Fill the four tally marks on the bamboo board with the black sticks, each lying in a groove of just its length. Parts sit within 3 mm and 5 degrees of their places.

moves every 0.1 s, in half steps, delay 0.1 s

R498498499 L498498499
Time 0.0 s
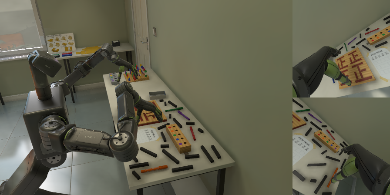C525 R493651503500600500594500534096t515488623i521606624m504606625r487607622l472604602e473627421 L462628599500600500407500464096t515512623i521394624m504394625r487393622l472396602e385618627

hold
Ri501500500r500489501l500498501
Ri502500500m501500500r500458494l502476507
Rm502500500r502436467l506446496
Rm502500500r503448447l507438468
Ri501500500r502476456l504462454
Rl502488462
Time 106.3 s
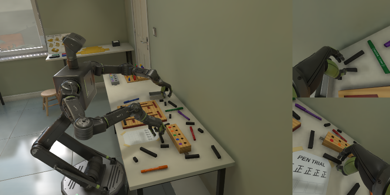C525 R505696541512599500599488507023t515528624i525565626m506565625r490540564l478539558e416647488 L527692663501600501410502456028t515475624i524432626m506432625r490460566l479461560e450649707

R486482479500484515500
R492488486500490508500
R497494495l501500500
R498498501
hold
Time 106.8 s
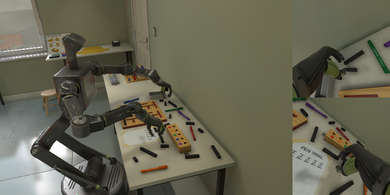C525 R502693536502600501598498518027t515526624i524568626m506568625r490540566l478539560e414643487 L527692663501600501410502456028t515475624i524432626m506432625r490460566l479461560e450649707

R502500506t500501500i500499500 L502500499
R512510522t500506499i499496499m500498500 L518512489500498500500
R527522538500502500500t500503500i500497500m500497500 L537524478
R533526547500504500500t501506499i499496499 L548530471500498500500
R533528545t500499500i500501500m500501500e544516534 L545530474
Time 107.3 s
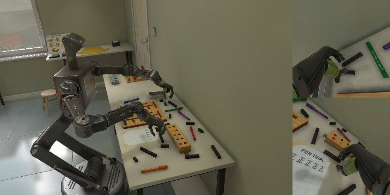C525 R505696540502600501598498518021t515529624i524565625m506566625r490540566l479539559e419645489 L531694661501600501411501455028t515475624i524432626m506432625r490460566l479461560e452650702

R518530528499502498500t500499500i500501500m500499500 L525532485
R505530509499502498500 L507534496
R497530503m500499500 L498530501
R498524501 L496522501
L498512501
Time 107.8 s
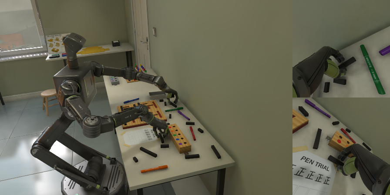C525 R510704546502600500599498516021t515529624i524565625m506565625r490540566l479539559e424650495 L538704657501600501411501454028t515475624i524432626m506432625r490460566l479461560e455653694

R498502501 L498504501
Lt500499500
hold
Rt500500501 Li500500499
R500496500 L499496502
R500492500t500504500i500495500m500496500 L499492502t500496500i500506499m500505500
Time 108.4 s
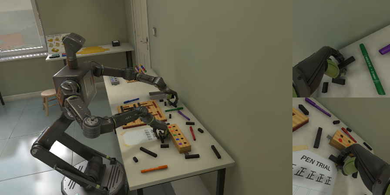C525 R510706546502600500599498516021t515529624i524565625m506565625r490540566l479539559e425650495 L538705657501600501411501454028t515475624i524432625m506432625r490460566l479461560e455654694

R498492501t500506500 L498492501i500504500
Ri500495500m500495500 Lt500496500m500505500
Rt500505500i500495500m500495500 Lt500497500i500503500m500505500
Rt500500499i500499500m500498500 Lt500497500i500503500m500505500
Rt500507498i499497499m500498499 Lt500497500i500504500m500505500
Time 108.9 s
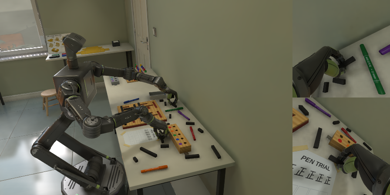C525 R510705546502600500599498516012t515533625i524560626m506560626r490540566l479539559e424650495 L538704657501600501411502454017t515470624i524437625m506439625r490460566l479461560e455654694

Rt501514495i499495497m500496497r500500497l500500498 Lt500496500i500503500m500505500
Rt502519494i499492497m500493496 Lt500501500i500504500m500501500
Rr500500497l501500497 Li500504500m500500499
Rt502516495r500500497 Lt500498500i500499500m500502499
Rr500500497l501500498 Lt501490498i499501499m500505498r500500499l500500499
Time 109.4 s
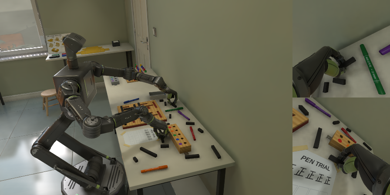C525 R510705546502600500599498516010t515535624i524560625m507560625r490540563l479539557e424650495 L538704657501600501411502454014t515470624i524442625m507441625r490460566l479461560e455654694

Rr500500497l500500498 Lt501483495i499503498m499508497r500500497l500500497
Lt502481494i499507497m499509496
Rr500500497l500500498 Lt501483494i499508497r500500497
Lt501484495m499510496r500500497l501499498
Rr500501498l500501498 Ll501499498
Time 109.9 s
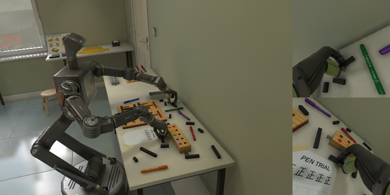C525 R510705546502600500599498516010t515535624i524560625m507560625r491540559l479540554e424650495 L538704657501600501411502454010t515467624i524441625m506442625r491460563l479461557e455654694

Lr500500497l500499498
R498496501 L499496502
R498488501r499501499l500501499 L499488502m500509496r499500497l500500498
R499480502 L496478501
R492472508499494498500 L489468499501502498500r500499498l500499498e501484510
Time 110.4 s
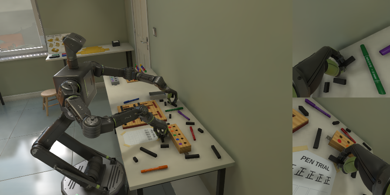C525 R510703546502600500599498516010t515535624i524560625m507560625r490541557l478541552e424650494 L538703657501600501411501454010t515467624i524441625m506443625r490460559l479460554e455653694

R484468517499488498500r500501499l500501499 L479460499503506497500e499480519
R476466525499478498500 L464448497505512495500
R471468532499468496500 L447442496507516494500t500484495i499507498r499499499l500499499
R467468538499462496500 L430444494508518492500
R463470541501462496500 L419456493508520492500
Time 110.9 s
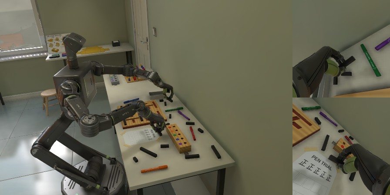C525 R505696552505600500594496535010t515535624i524560625m507560625r490542556l478542551e423647492 L529691656506600505407508463010t515467624i524441625m506443625r490459557l478458552e453649701

R462470545501462496500 L413482492508520492500r500498499l500500499
R460472546501462496500 L413506492508518492500e471506539
R460472546503462495500 L424522494507516494500e474504534
R462474543503462495500 L441528495505514495500
R460478544503462495500e502490499 L459524494503510497500
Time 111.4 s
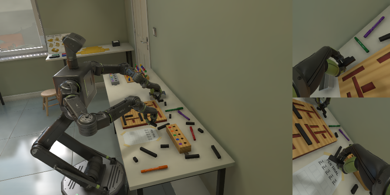C525 R495688564508600504575491566010t515535624i524560625m507560625r490542556l478542551e421644491 L508690654516598511404518480010t515467624i524442625m506443625r490457556l478458551e445649713

R459484546503462497500 L472518497501506498500
R459490546503462497500 L485510500
R459496548503462497500
R459500548503462497500
R459502546503462497500
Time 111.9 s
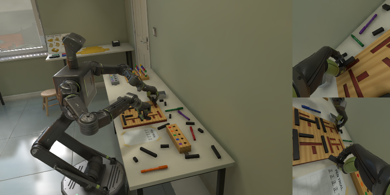C525 R484686577510599509546487588010t515535624i524560625m507560625r490542556l478542551e422644492 L503694654518598511403520484010t515467624i524442625m506443625r490457556l478458551e442651716

R459506546503462497500
R459510546505462497500
R459512546505462497500
R459512546503462497500
R460512546504462499500
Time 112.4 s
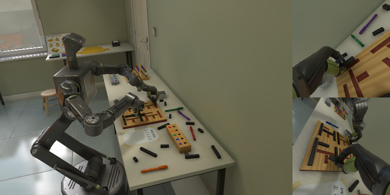C525 R473689590508598516512483598010t515535624i524560625m507560625r490542556l478542551e426648496 L503694654518598511403520484010t515467624i524442625m506443625r490457556l478458551e442651716

R462512543506464498500t503516495i498492497m499492497r500501500e524516527
R469514537506466498500e521514525
R475514530504472499500
R477516523502482499500
R482514517502490499500
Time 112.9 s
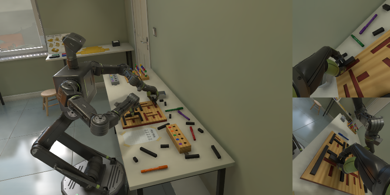C525 R464693601503598522481479596010t516535624i524560625m507560625r490543556l478542551e432653502 L503694654518598511403520484010t515467624i524442625m506443625r490457556l478458551e442651716

R490508509
R497502503500498500500
hold
hold
hold
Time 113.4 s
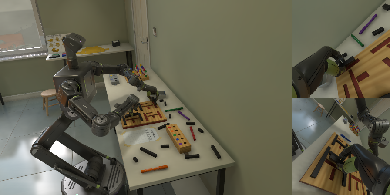C525 R463695603503597522478479595010t516535624i524560625m507560625r490543556l478542551e433655504 L503694654518598511403520484010t515467624i524442625m506443625r490457556l478458551e442651716

hold
hold
R497498497
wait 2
R500498500
hold
R500504500500498500500t501516494m499493497
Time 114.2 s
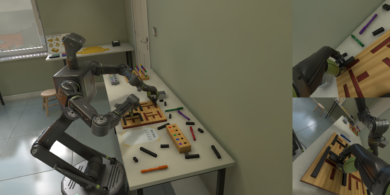C525 R463695602503597522478479595010t516535624i524560625m507560625r490543556l478542551e433654504 L503694654518598511403520484010t515467624i524442625m506443625r490457556l478458551e442651716

R500514500502492499500
R502520499502490499500 Lt500484494m500510495
R501518498
R498512499500498500500
R498508499
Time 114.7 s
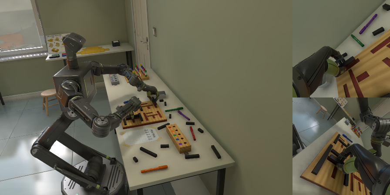C525 R463699602501597523473478594010t515535624i523560625m506560625r490543556l478542551e433657505 L503694654518598511403520484010t515467624i524442625m507443625r490457556l478458551e442651716

R496504499498500501500
R493500498499500502500
R494500500497500505500
R500502500496500509500
R499502498494500510500
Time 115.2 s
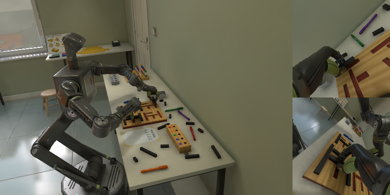C525 R463700602499598521474479594010t515535624i523560625m506560625r490543556l478542551e433657506 L503694654518598511403520484010t515468624i524442625m507443625r490457556l478458551e442651716

R501500496491500505500
R499500498483500498500
R497500503476500494500
R497502505476500494500
R497502505482500496500 L499498498
